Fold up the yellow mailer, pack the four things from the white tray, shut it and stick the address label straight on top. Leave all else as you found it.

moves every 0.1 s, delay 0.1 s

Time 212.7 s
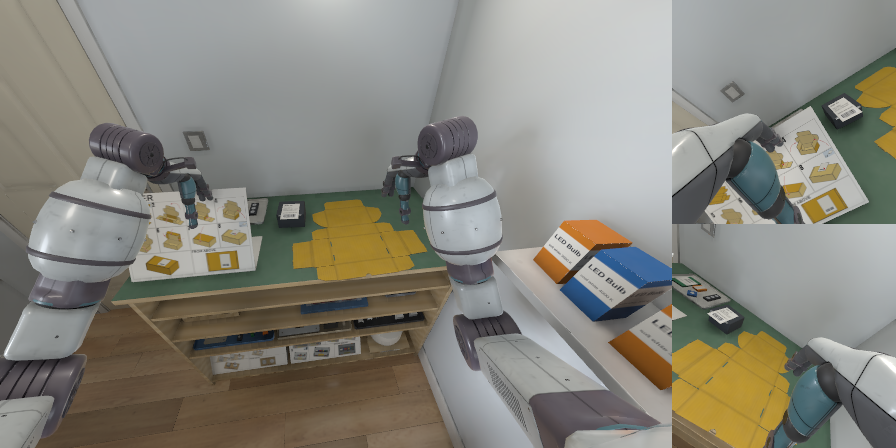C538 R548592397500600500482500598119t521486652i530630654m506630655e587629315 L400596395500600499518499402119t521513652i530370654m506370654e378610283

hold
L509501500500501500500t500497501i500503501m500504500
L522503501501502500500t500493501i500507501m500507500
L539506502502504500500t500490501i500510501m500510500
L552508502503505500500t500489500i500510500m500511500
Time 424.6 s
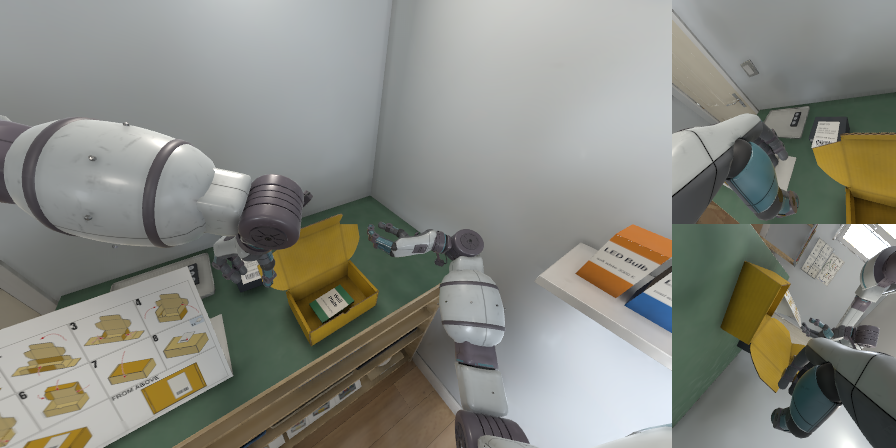C538 R537616397433499575426494433032t521531653i530584654m506584654e580656274 L451601339500600502597501474053t521478653i530405655m506405654e377507301

L471500555496482510500e531477515
L472502561496482511500e537485522
L472502562497483511500e537496525
L471504559497483510500e531509525
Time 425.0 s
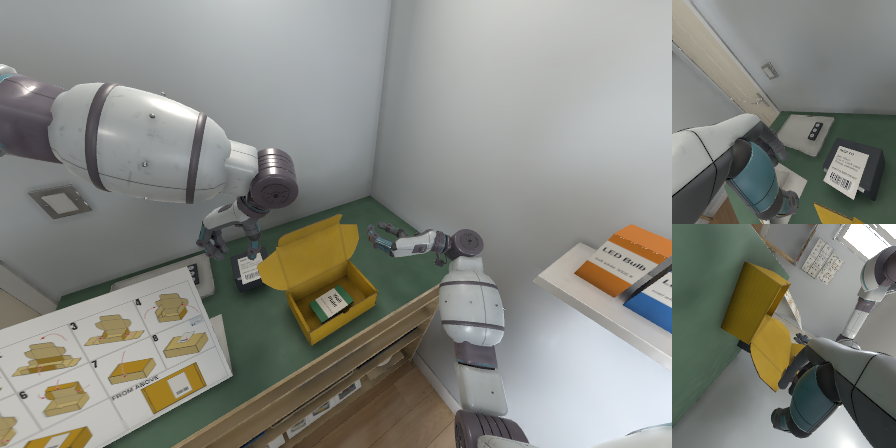C538 R536617397433499575426494434032t521531653i530584654m506584654e579656273 L438600360487599494599513498053t521479653i530405655m506405654e389501308

L465509548499485507500e517515518
L458515536501487503500e502518509
L448522522504489500500e483519497
L441526513505490497500e471520488
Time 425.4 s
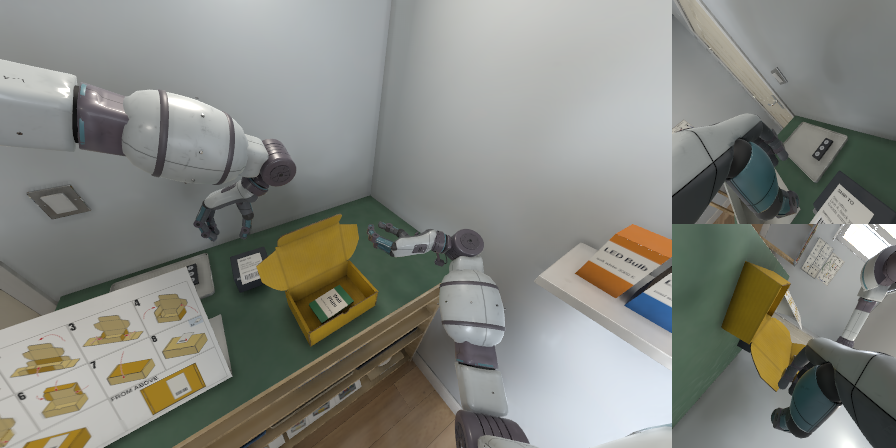C538 R536616396433499575426494434032t521531653i530584654m506584654e579656273 L423604377482598488596520518053t521479653i530405655m506405654e391508311

L438530507506490495500e462526482
L439530506506491495500
L442533505506491495500
L445537505505491495500
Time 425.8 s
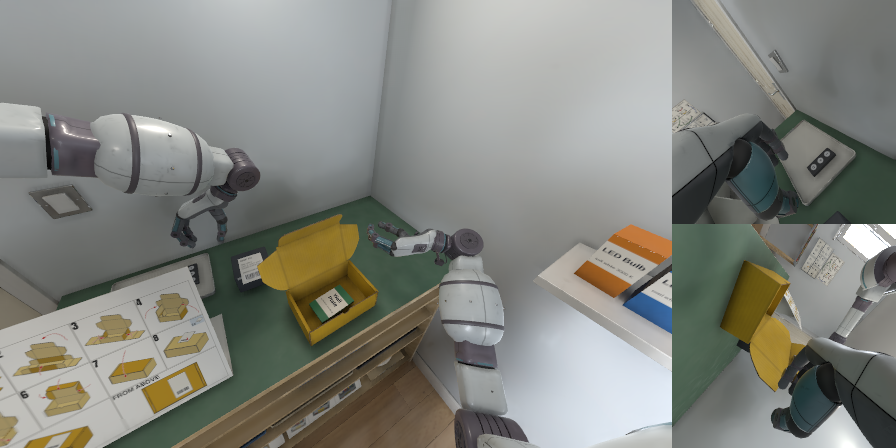C538 R537616397433499575426494433032t521531653i530584654m506584654e579656274 L400616381490599493594511533053t521479653i530405655m506405654e377519305

L451543504504491496500e480526489
L458548502504491497500e487527495
L465550500503492498500e488535495
L471545499502493498500e487539494
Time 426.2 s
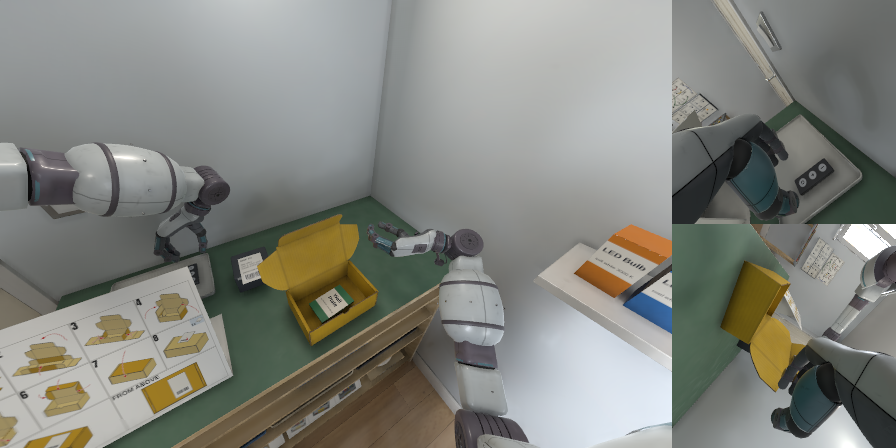C538 R537616397433499575426494433032t521531653i530584654m506584654e579656273 L381634382497600497589504545053t521479653i530405655m506405654e370531302

L482528499502496499500e492526495
L492512499
hold
hold
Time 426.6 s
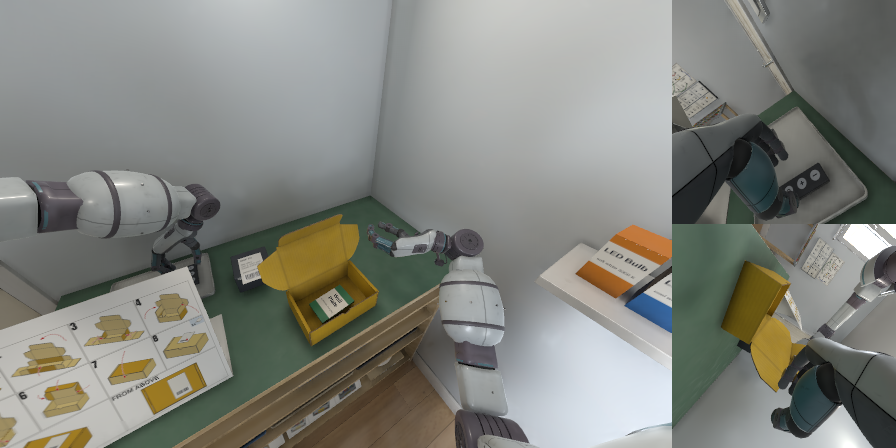C538 R537616397433499575426495433032t521531653i530584654m506584654e580656273 L375643383499600499587502550053t521479653i530405655m506405654e369537301

hold
hold
L499500501
hold
